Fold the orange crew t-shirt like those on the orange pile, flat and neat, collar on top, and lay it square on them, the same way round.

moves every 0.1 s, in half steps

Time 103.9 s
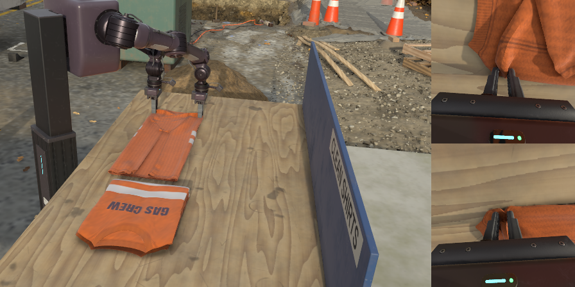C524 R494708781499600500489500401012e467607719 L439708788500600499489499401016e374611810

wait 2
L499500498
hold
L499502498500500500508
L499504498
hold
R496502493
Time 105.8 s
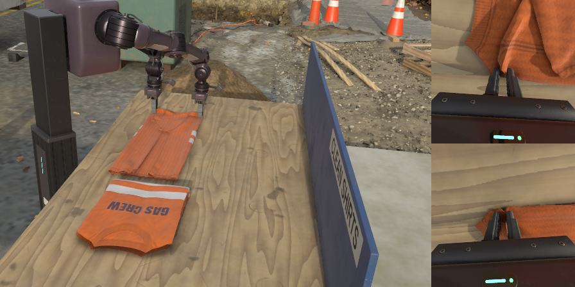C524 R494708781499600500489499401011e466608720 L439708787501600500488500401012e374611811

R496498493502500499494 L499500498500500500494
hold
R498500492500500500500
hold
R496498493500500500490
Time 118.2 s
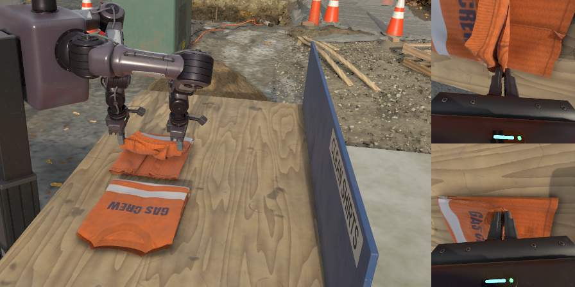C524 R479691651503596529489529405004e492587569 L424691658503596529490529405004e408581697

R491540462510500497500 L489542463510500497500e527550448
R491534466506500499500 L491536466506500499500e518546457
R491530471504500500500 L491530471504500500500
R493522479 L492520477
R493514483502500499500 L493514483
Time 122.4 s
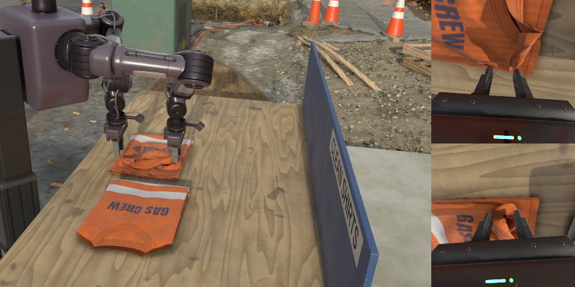C524 R477694645501599514489514402038e493588574 L423694650501599513489513402029e406587701

R492478554480500501472 L520478530482500500482
R491492559483500502500 L520492537485500501500
R491506559487500500493 L520506537488500502500e468494537
R491522548 L516522530492500502500e483504520
R494532535498500501500 L511534521
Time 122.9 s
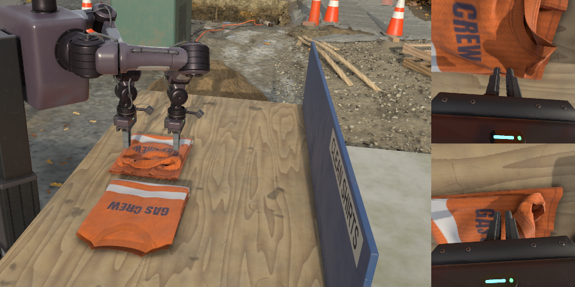C524 R475694661500600500489500401007e490589598 L429694660499600500489500401011e397585712

R498538517e487520536 L505538506
R498536501 L501536497500500500503
R497526486 L498528488
R494516471 L495516482
R494506458 L496506471501500497497
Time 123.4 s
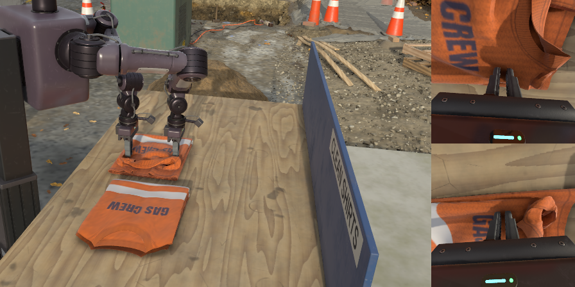C524 R475703660500600500489500401007e489592600 L430703659499600499489499401013e398591710

R491502448500500500497 L494502463
R493500443 L493502456500500500500
R493500443 L492502455
R492502441 L494500454
R492502441 L492500455e519508472
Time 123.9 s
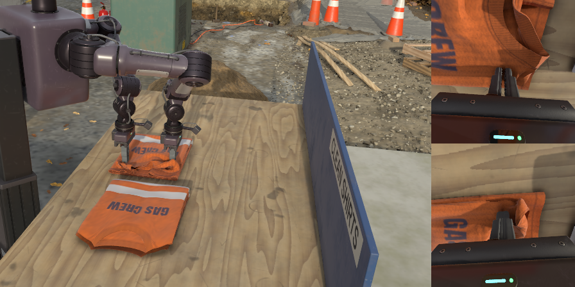C524 R473703645500600500489500401000e492592587 L429704647500600499489499401005e403594704

R491500444500500500508 L493502456e520506469
R490500447 L493502456e516512471
R492500450 L493500456e508526477
R493500456 L492500459e504532482
R495500460 L492500463e506524481
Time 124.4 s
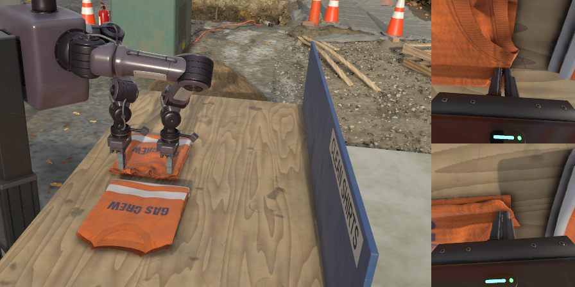C524 R471704630500600500489500401006e493591574 L427704635499600499489499401005e407599697

R494496463 L494496467e508514477
R494486467 L492486468
R495474473499500498514 L492474472500500500515
R499460485 L492462484
R504452498500500500525 L491454500500500500540
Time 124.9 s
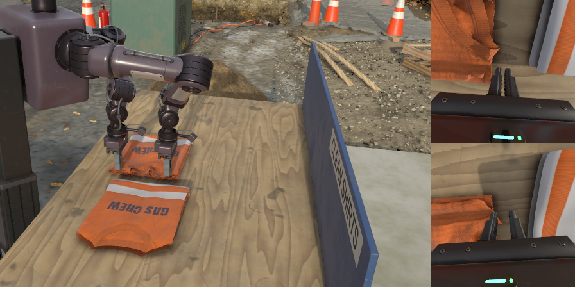C524 R471699622500600500489500401020e492588565 L426699627499600499489499401005e409600692

R508454516 L490454519
R512460527 L491460530
R508476520e504486516 L492476523
R501492506e503492510
hold
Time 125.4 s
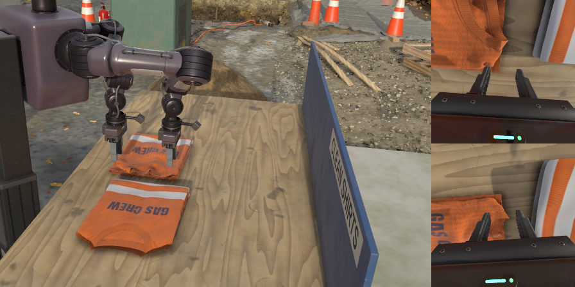C524 R473691627500600500489500401044e492584566 L424691632499600499489499401045e407595698

hold
hold
hold
B500501496
B499506486
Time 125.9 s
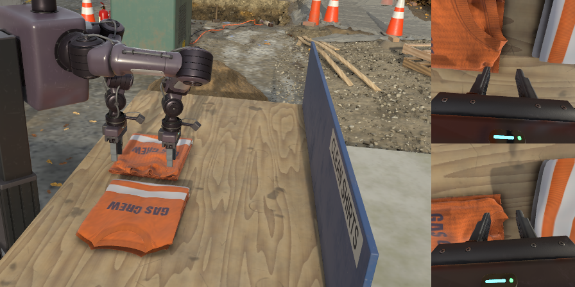C524 R473691626500600500489500401044e492584565 L424691632499600499488499401045e407595698

B499512471
B498517457
B498521446
B498525437
B498527431
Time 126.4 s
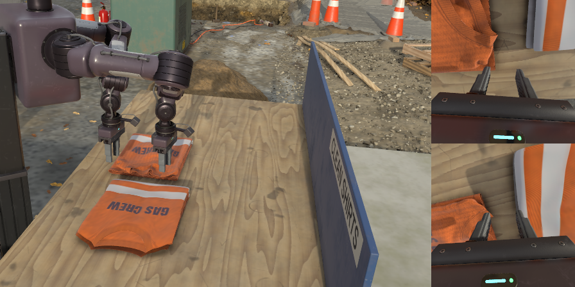C524 R469691616500600500474500403044e476584552 L421691629499600500474499403045e415595697

B498528429
B498527431
B498525436
B498521445
B498517456
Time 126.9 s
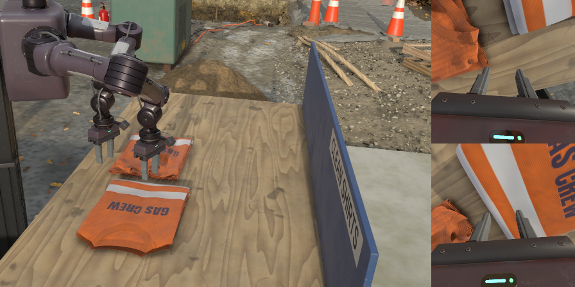C524 R458691600500600500451500413044e449584536 L415691625499600500450499413045e427595692

B498512469
B499507483
hold
hold
hold
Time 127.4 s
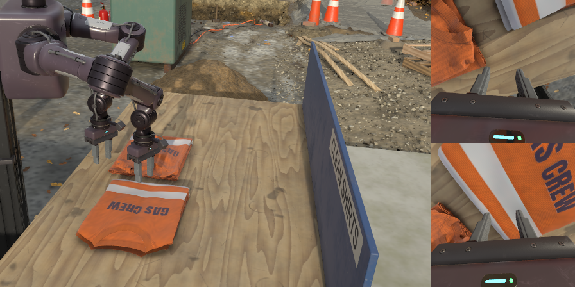C524 R454691596500600500444500417044e442584534 L413691624499600500443499418045e429595690

hold
hold
R503496514500508500500 L499498507499508498500
R510496527498518501503 L503498514501518497503
R513498534497524504500 L506498520501524497500
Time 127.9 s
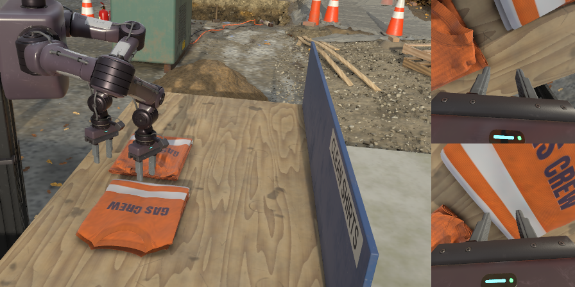C524 R455691599499600500438499421044e444584537 L414691625500600500438500422045e429594691

R516498539499528503506 L507498521501528497505
R518498543499532503500 L507498521503532496500
R520498546499534503500 L508498523502534495507
R521498548497536504500 L509500525502534495500
R523500551497536504504 L510502527503536496503
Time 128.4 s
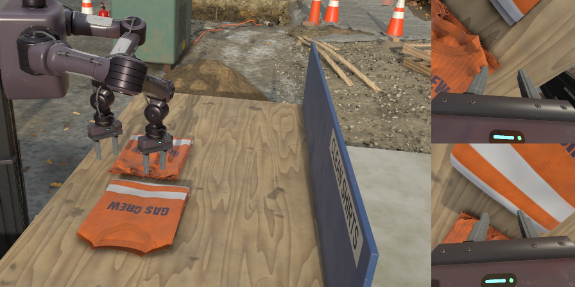C524 R461691610496600499417496444050e450586548 L416691631504600501417504444052e429591695

R522504554497538504500 L510504527501538497500e499478514
R522506554497538504500e519512558 L510506527500538496500e498478517
R523508551499538503500 L509508525502538495500
R523510551499538503505 L509510525502538495504
R520514551497536504500 L508514523502536495500
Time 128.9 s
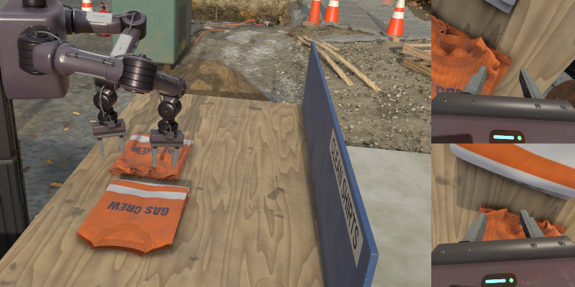C524 R468693625491600499403491477059e455591562 L420693638508600500403508477059e429586699

R519514549499534503500 L509514525502534495500
R519512544499532503500 L508512523501532497500
R516512539499528503500 L506512520501528497503
R514510535498524501500 L504512516501524497500
R510508528498520501503 L503510514501520497500
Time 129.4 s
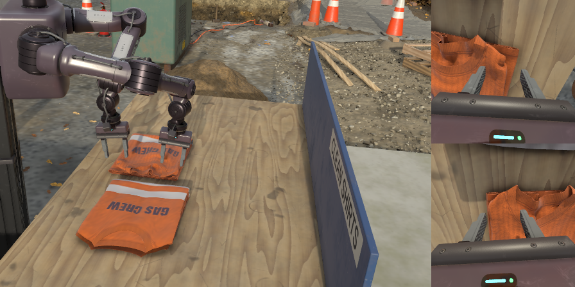C524 R473697636488599500401488506059e456596575 L422697644511599499401511506062e428585703

R506504515500512500500 L502504508501512497500
R500500504
hold
hold
hold
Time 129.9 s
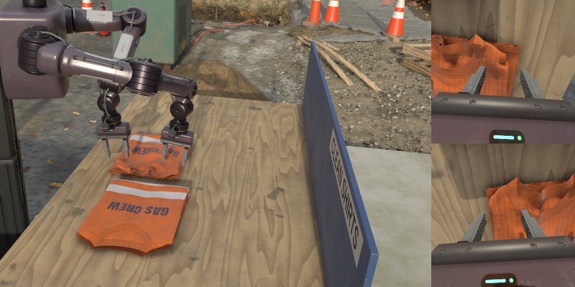C524 R474698638488599501401488511062e456597577 L423697645512599498401512511062e428584704

hold
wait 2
R499498498 L497498499
R498498496 L496498497
hold
hold
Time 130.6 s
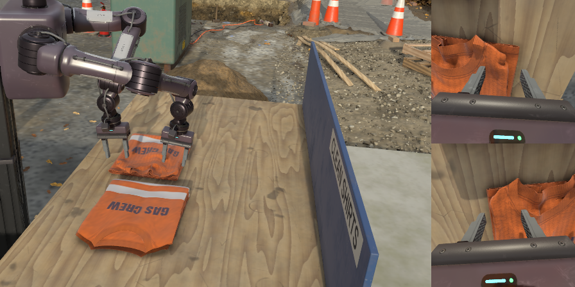C524 R474697638488599501401488511062e456597576 L422697644512599498401512511062e428584703

hold
R498510501 L498510501
R499520503500500500497 L500522500
R498528501501500497500 L500528500e503512492
R498530501 L500530500500500500497e502516495
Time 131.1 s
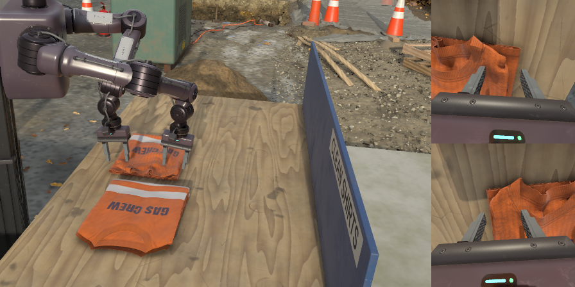C524 R475702638489599501401489511062e455599577 L423702644512599498401512511062e428587702

R498528501 L498528501e498522496
R498522501499500498500 L498524501501500502497e500516496
R499512503 L498512501
hold
R497498499
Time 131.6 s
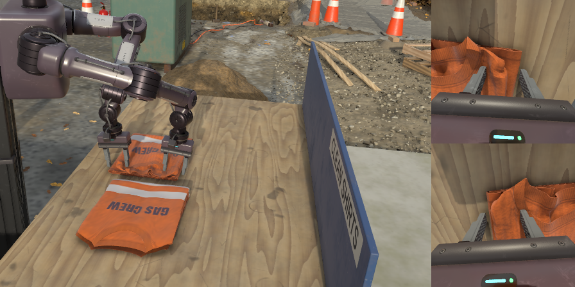C524 R475707639490599501401490511060e455602579 L423707644511599499401511511059e428590701

L498500501
hold
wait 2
R498500501
R498502501 L498502501
R496504500 L498504501
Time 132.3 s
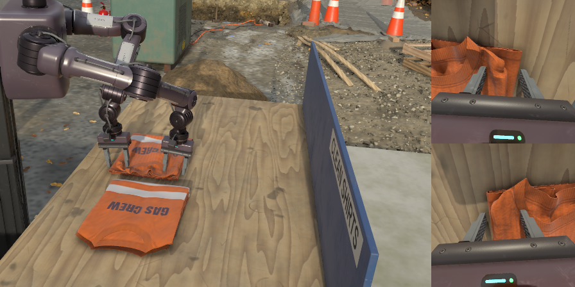C524 R475707639490599501401490511060e455602579 L423707644511599499401511511059e428590701

R496506500 L498504501
R497506499 L500504500
R497504499 L500504500
R498504501 L498504501
R498504501 L498504501
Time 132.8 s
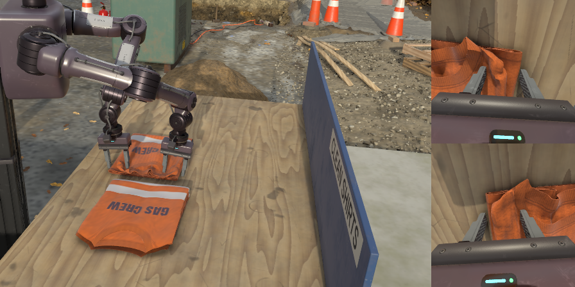C524 R475708638490599501401490511059e454603579 L423708644511599499401511511059e428591701

R497504499
L498504501
hold
R498504501
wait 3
R496504500499500498494 L500502500500500500494
